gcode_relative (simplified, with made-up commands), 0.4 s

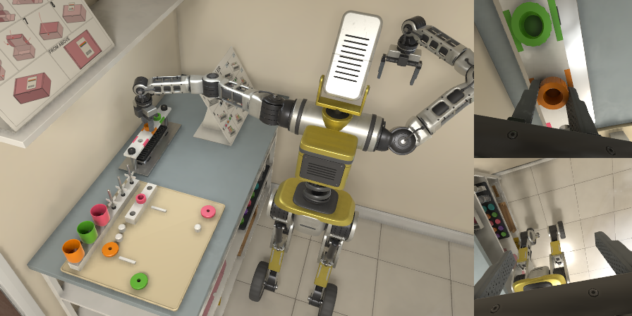R 366 -171 415, 0 0 -100, 0 -100 0, 110. L 64 771 123, 0 0 -100, -43 -90 0, 36. Base. Camera -1074 -34 1250, 68 23 -70, 34 -94 2

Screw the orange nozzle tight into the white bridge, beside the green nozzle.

T2 G91 G1 X0.0 Y-0.9 Z-0.3 A0.0 B0.0 C-12.7 S53.8
